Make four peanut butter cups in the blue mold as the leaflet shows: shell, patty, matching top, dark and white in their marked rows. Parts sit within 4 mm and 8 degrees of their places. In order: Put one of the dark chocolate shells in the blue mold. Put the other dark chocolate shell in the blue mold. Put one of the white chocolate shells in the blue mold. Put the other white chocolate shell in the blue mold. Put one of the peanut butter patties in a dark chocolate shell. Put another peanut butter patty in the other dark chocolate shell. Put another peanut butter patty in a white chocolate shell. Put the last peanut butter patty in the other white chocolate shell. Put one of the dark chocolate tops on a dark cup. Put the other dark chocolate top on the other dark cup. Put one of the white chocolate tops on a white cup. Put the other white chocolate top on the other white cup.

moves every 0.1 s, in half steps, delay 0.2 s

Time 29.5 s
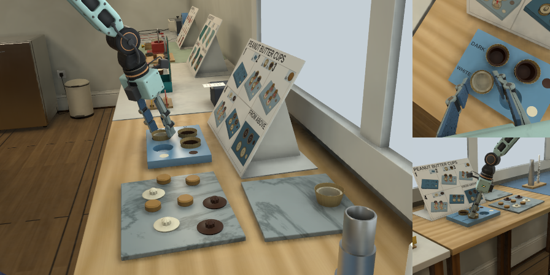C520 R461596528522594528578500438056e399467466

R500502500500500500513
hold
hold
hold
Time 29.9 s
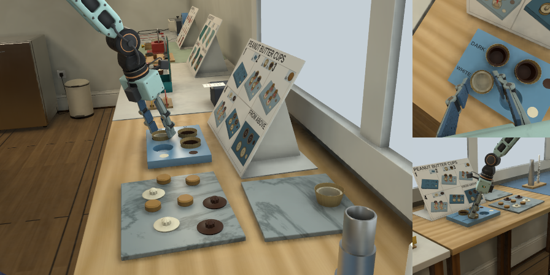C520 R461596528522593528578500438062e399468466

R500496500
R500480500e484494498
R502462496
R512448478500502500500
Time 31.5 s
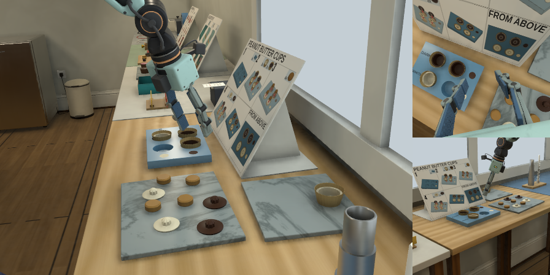C520 R489580482525593525570501428069e405460442

R573500423500516500500
R576500426500516500500
R577500427499516499500
R578502431499518499500e545528501
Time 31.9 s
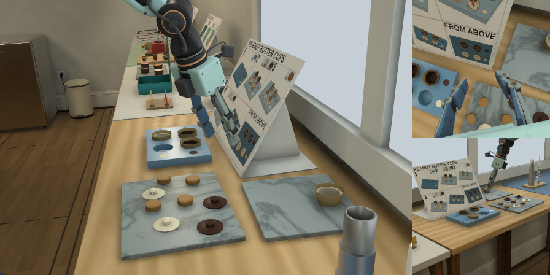C520 R505579464527594522561501421069e414464439

R583504433499522499500
R585506439499522499500
R585506442501524499500
R586506446501524499500
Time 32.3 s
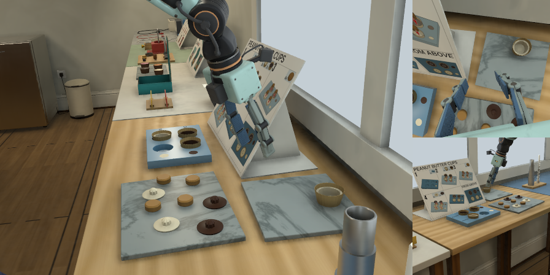C520 R523580449530594517549500413069e425472439

R586508449500524497500
R579510458499522499500
R567508467499520499500
R550506475500516497500
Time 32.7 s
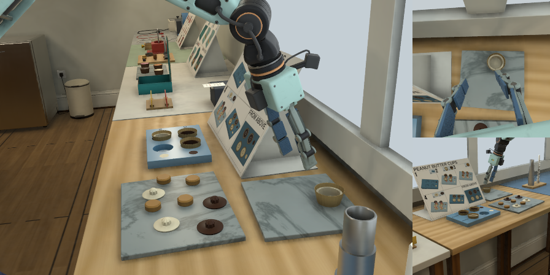C520 R541582437533594512533501406069e438485437

R533502483500510497500
R517500492
R506500500499502499500
R501500501
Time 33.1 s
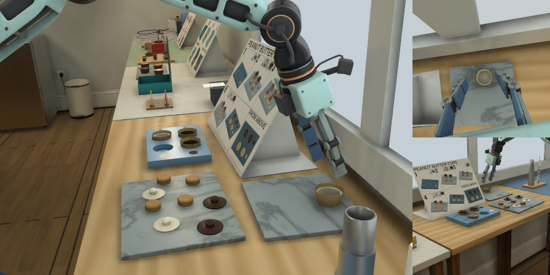C520 R551583432534594509523500403069e443492436

hold
R500502500
R500514500501500499500
R501530499
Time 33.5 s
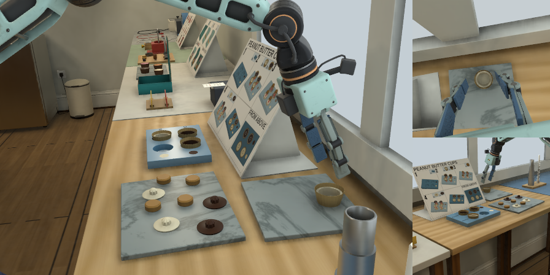C520 R552583432534594508523500403069e443492437

R503538497
R501538499
R500532500
R500526500
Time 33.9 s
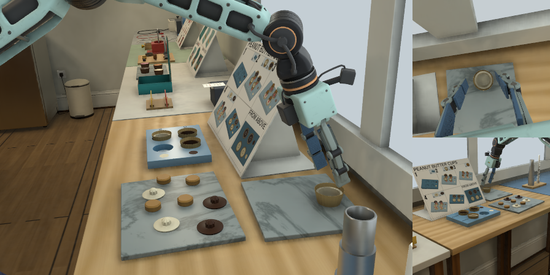C520 R552590432535593508523500403069e445494437

R500520500
R500514500
R500506500
hold
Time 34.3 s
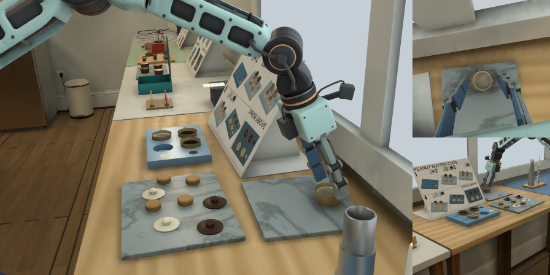C520 R552595432535593508523500403069e446496437

hold
R501500501499498499484
hold
R500500500500500500500
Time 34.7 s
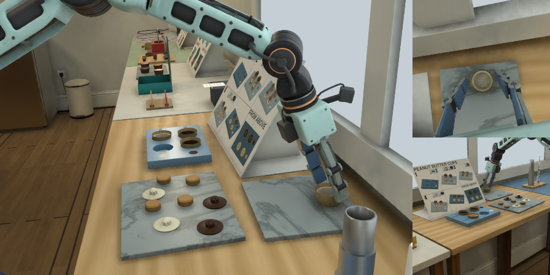C520 R552596432535593508523500403069e446496437

hold
hold
hold
hold
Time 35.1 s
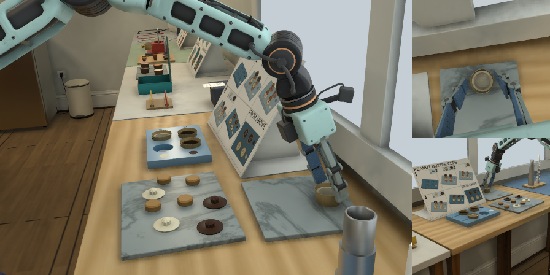C520 R552596432535593508523500403059e446496437

hold
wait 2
R500482500
R497460503
R481440509500498500500
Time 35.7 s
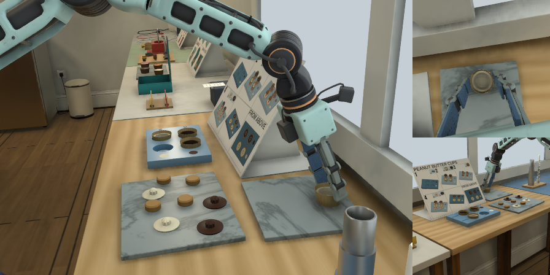C520 R552596432535593508523500403056e445495436

R464434517500494500500
R437448529500488500500e447434514
R418470542501484501500e440434515
R411486548500484503500
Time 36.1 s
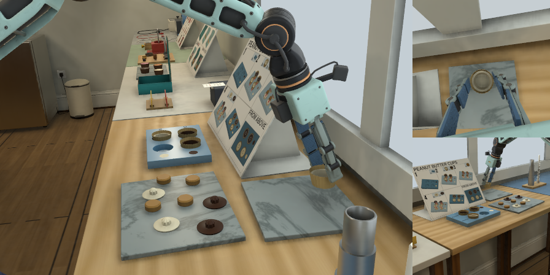C520 R546582435536593509526500404056e437484438

R409492550500482503500
R411498551500482503500
R411498557500484503500
R413498560500484503500
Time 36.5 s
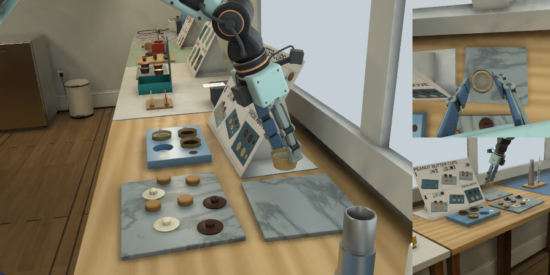C520 R527579445534593514539500408056e423471440

R419500563501484501500
R419502566501486501500
R420502567499486501500
R423504570499486501500
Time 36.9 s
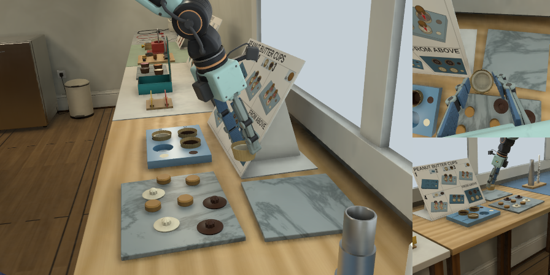C520 R508579459532593518549500413056e411463441

R424504571501486501500
R426504573501488501500
R426506576500488503500
R430508577499488501500
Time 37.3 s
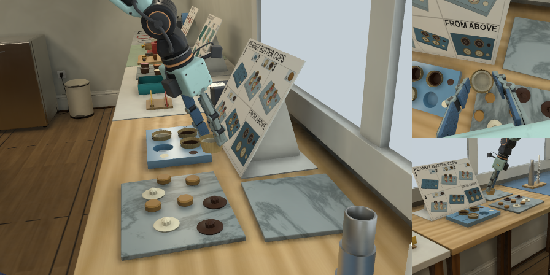C520 R491580474530593521558500418056e401459442

R433506577500488500500
R434506579501488501500
R436508577501488501500e475498526
R446508568501490501500
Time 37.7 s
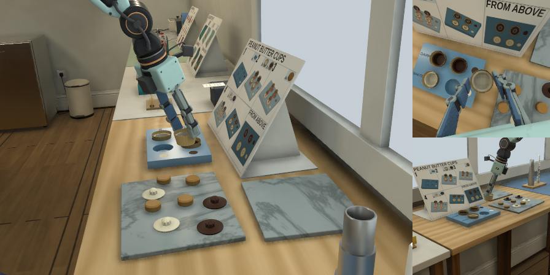C520 R476581492528593523565500424056e395458446

R453506558500492500500
R468504542500494500500
R478504526
R490502512501498501500
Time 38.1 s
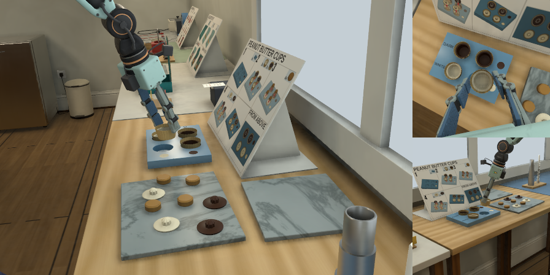C520 R465582506526593525570500428056e391458451

hold
hold
hold
hold
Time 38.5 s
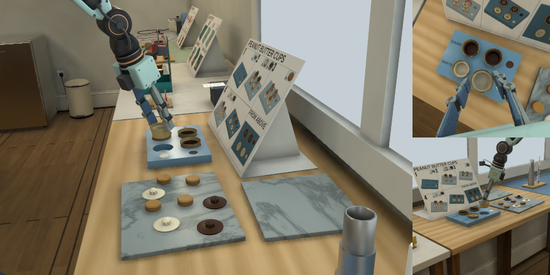C520 R463583508525593526571500429056e391458452

R501514501
R503528503
R503532503499500499500
R500532500
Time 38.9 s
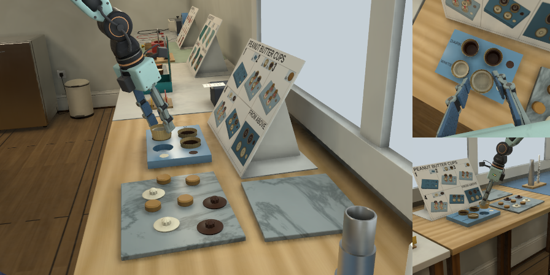C520 R463586509525593526571500429056e393459453

R500528500
R500528500
R500522500
R500518500
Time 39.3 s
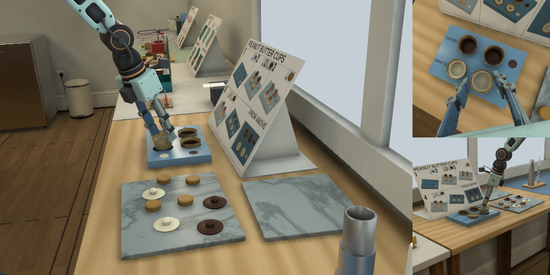C520 R463592509526593525571500429056e396461456

R500514500
R500510500
R500504500
hold
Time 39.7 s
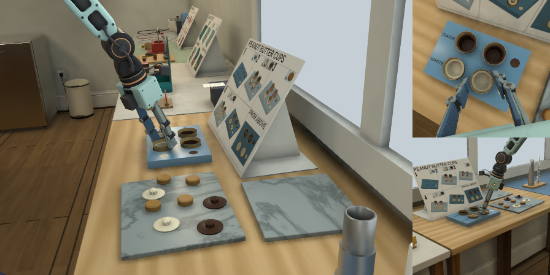C520 R463596508525593525571500429056e398463457

hold
R500502500500500500513
hold
hold
hold
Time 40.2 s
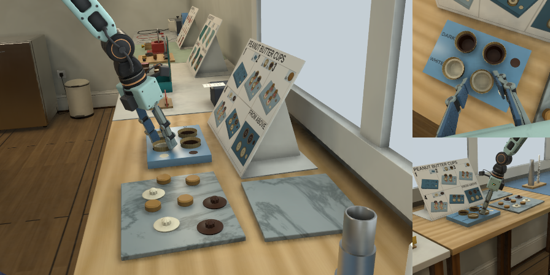C520 R463596508526593525571500429067e398463457

R500490500
R500474500
R500458492501502501500
R502444479501506501500
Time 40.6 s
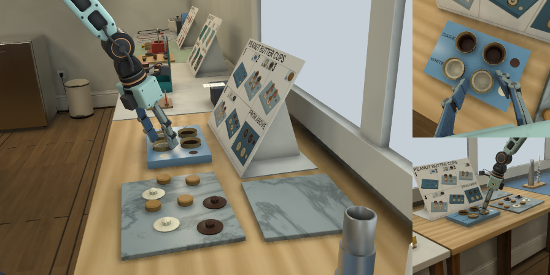C520 R463593508526593525571500429070e397462456

R504448455499510501500
R506470428497514503500
R511492410497516503500
R511500404497518503500
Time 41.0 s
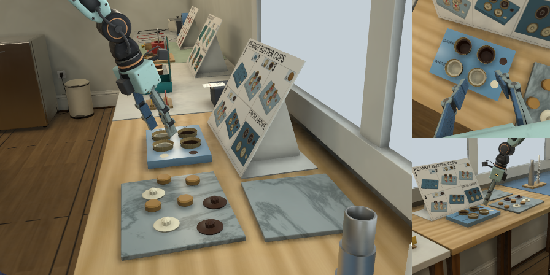C520 R464583499526594523565500424070e391457448

R510504408497518503500
R510510408497518503500
R509512417497516503500
R506510428497514503500
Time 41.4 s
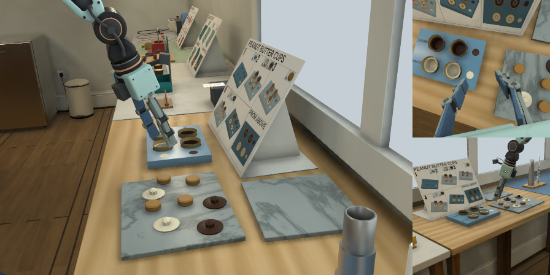C520 R466584478527594518555500416069e389455441

R506508445499510501500
R505506462499508501500
R503504477
hold
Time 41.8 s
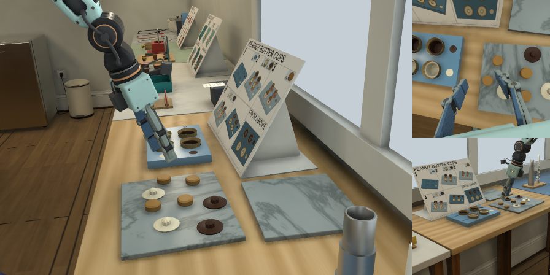C520 R467586466527595515548501412070e390454438

hold
hold
R501516499500500500476
R500532497
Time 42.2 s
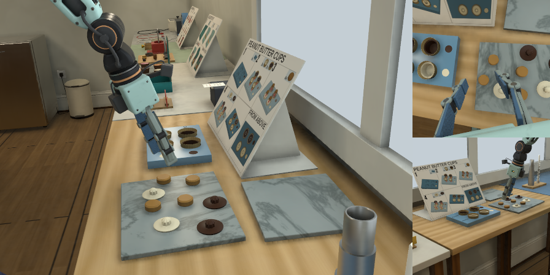C520 R467586465527595515547500412069e390454438

R499538499
R499538499
R500532500
R500526500
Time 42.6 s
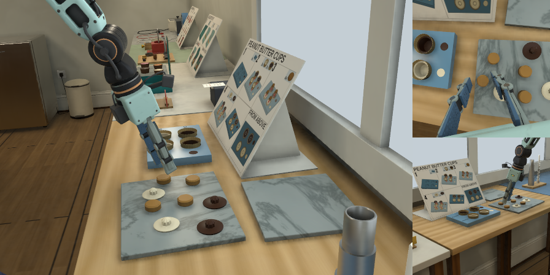C520 R467594464527595515547500412046e396456440

R500520500
R500514500
hold
R500502500
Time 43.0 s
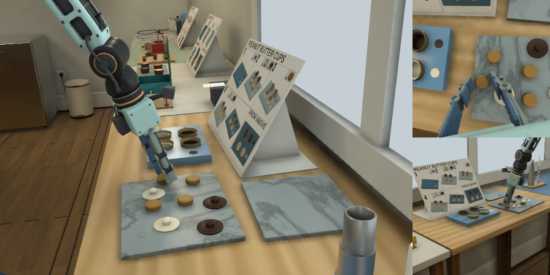C520 R467598464527595515547500412046e400458441

hold
hold
R500500500500500500483
hold
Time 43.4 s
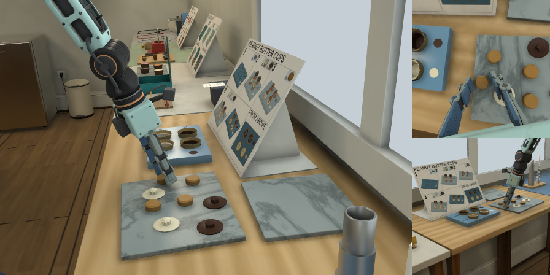C520 R467599464527595515547500412046e401458440

hold
hold
hold
hold
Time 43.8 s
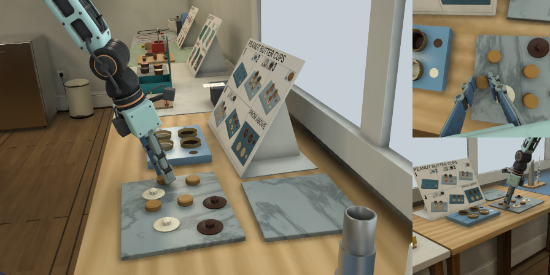C520 R467599464527595515547500412031e401458440

R500482500
R500462503
R500444514
R503438530497498500500
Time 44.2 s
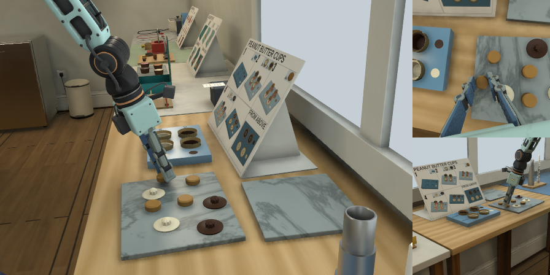C520 R467594464527595515547500412031e397457440

R511450558497494500500
R517468583500492500500e493506537
R517486594500490500500e506514547
R517492600500490500500
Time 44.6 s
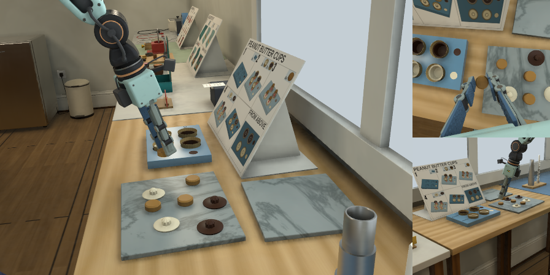C520 R470584476527595515550499414031e391455444

R517496597500490500500
R517498597501490499500
R517502597501490499500
R519504595501490499500
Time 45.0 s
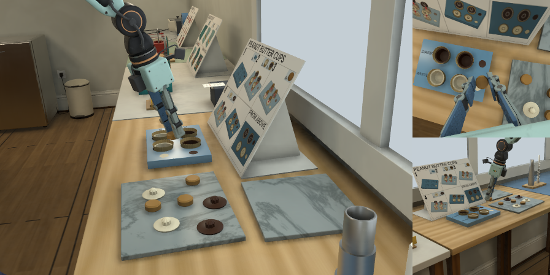C520 R474583498525595517557499418031e394460455

R517506594501490499500
R514506591501490499500
R515506580500492500500
R512506565501492499500
